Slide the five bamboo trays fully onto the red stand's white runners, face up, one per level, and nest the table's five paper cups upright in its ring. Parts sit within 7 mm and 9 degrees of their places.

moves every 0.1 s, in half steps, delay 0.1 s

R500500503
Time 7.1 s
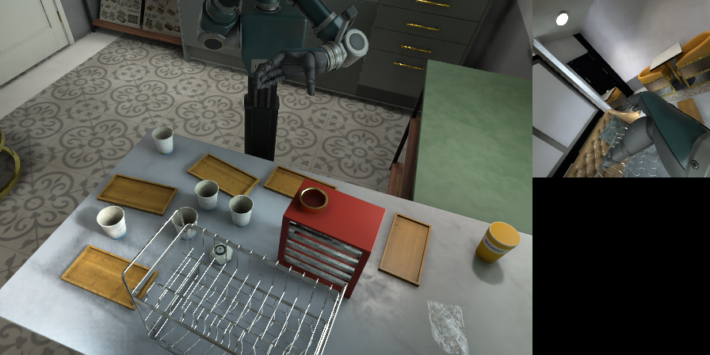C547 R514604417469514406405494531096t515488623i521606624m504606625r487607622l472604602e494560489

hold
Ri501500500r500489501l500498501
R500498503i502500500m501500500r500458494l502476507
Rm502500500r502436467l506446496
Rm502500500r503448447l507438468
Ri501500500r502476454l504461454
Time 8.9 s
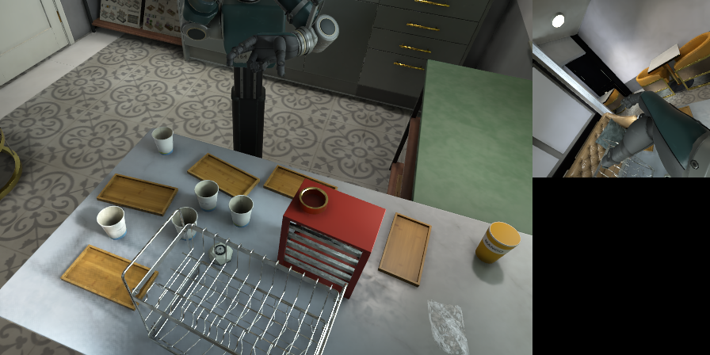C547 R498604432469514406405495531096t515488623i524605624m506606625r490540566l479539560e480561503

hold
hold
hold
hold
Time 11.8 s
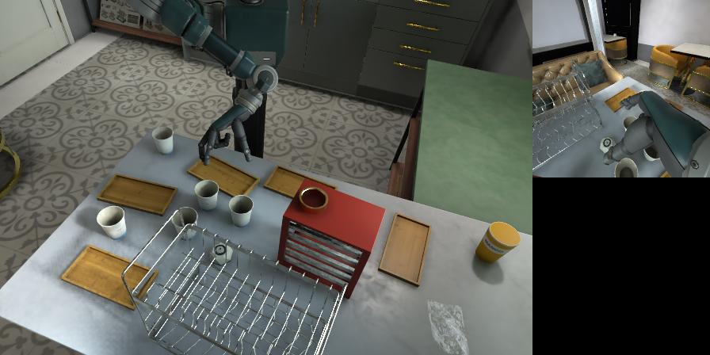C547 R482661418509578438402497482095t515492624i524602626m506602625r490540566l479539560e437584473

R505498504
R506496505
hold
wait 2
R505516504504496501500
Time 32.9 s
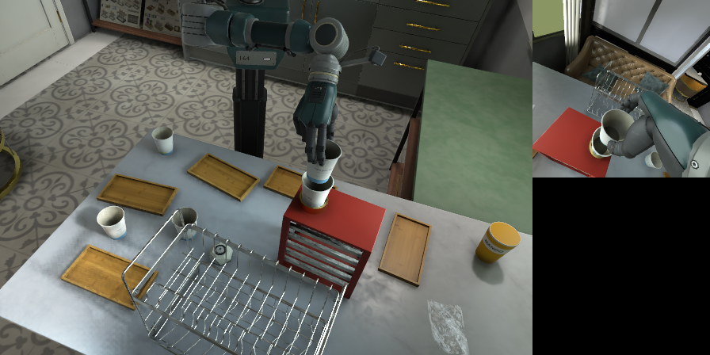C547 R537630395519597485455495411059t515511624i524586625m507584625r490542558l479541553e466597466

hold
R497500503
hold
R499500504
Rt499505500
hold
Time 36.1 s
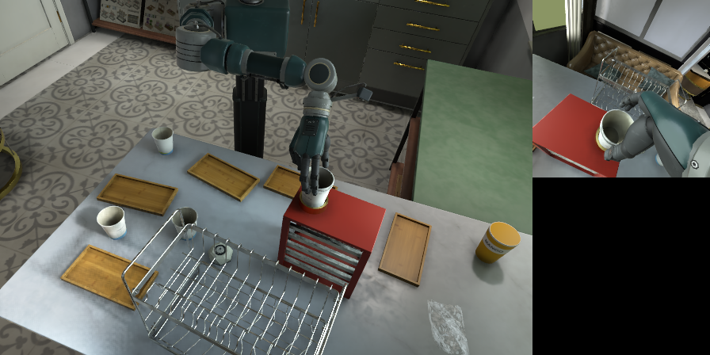C547 R537652396522596485456496410090t514495625i524599625m506601625r490541561l479539556e461609462

Rm500499500l500500502
R500488503r500500502
R502468504l501500501
R499450504499500502500l500500501
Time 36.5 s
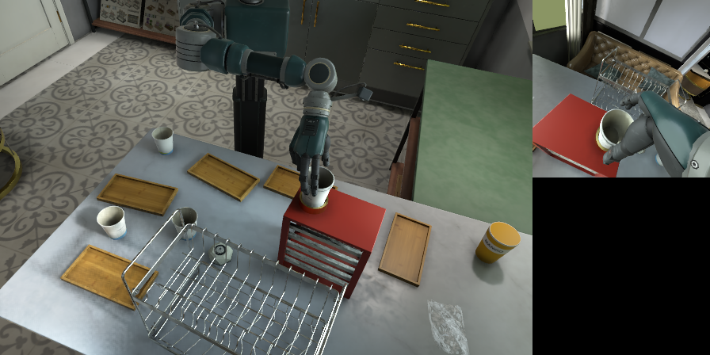C547 R537651396522596485456496410095t515492624i524602625m506603625r490540565l479539558e461609462

R496444507
R482456511497502500500l500501501
R462480517497506500500
R439508524497508500500
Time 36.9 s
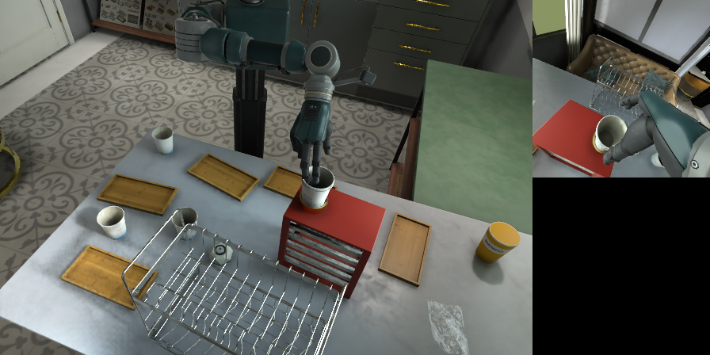C547 R536642397521596484456495411095t515492624i524602625m506602625r490540566l478539559e460604463

R420530531500508500500
R410546536500510500500
R408556536499510502500
R410562533497514500500
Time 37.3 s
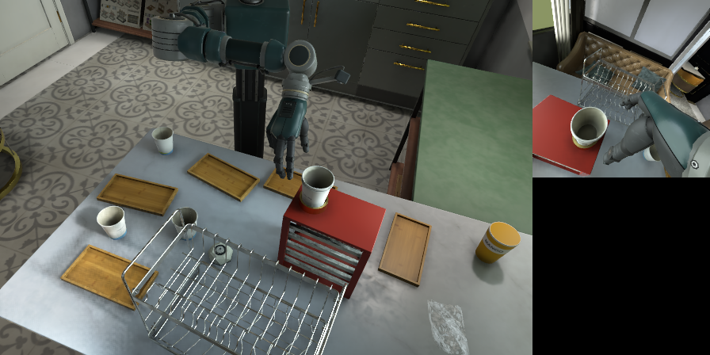C547 R521646402520596481450494413095t515492624i524602625m506602625r490540566l479539560e445604463

R411566529498516499500
R412568525497522497500
R413568517496526499500
R412570513496528499500
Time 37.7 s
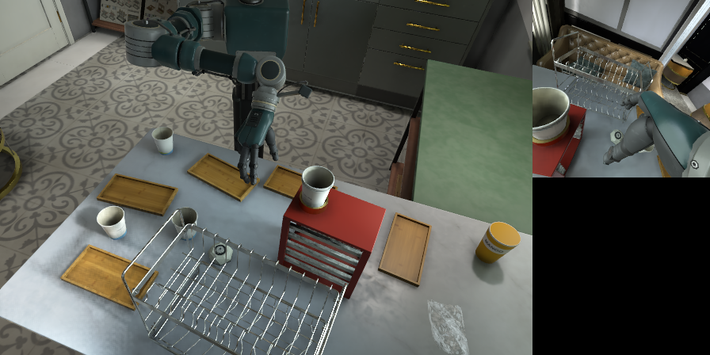C547 R503659407519596477441492420095t515492624i524602625m506602625r490540566l479539560e429609464

R413568509497526497500
R410568509498524499500
R408566508500520500500
R409564511501516498500
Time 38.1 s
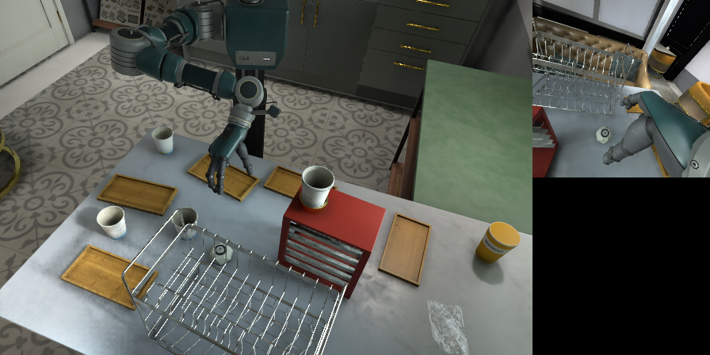C547 R484673409515595471427491432095t515492624i524602625m506602625r490540566l479539560e417616467

R409564511501512498500
R410566512501510498500
R414570513501508498500
R421572511501508498500
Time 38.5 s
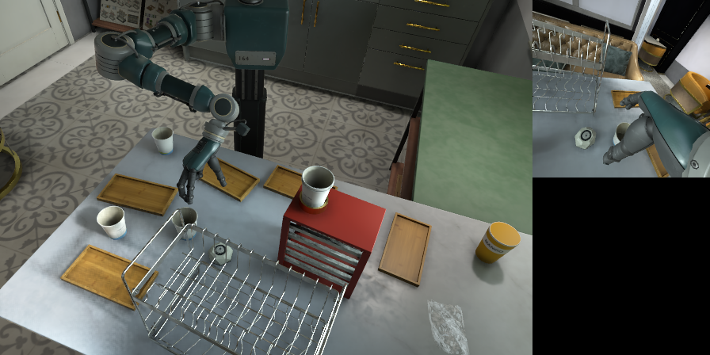C547 R466686411514595471421493439095t515492624i524602625m506602625r490540566l479539560e405623473

R433576510504508498500
R454570508504508498500
R475556505
R490536502500504500500
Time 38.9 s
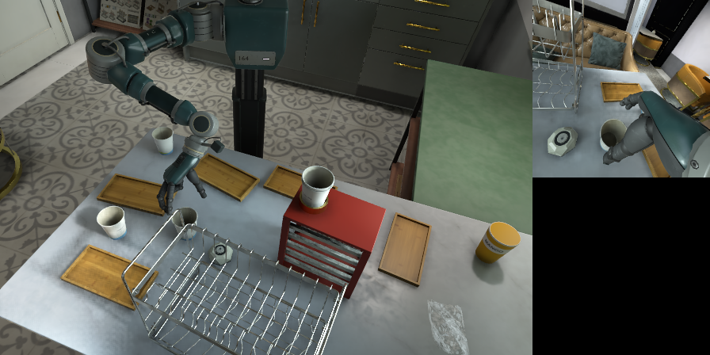C547 R451701412514595472418495443095t515492624i524602625m506602625r490540566l479539560e397630479

R497516503
hold
hold
hold
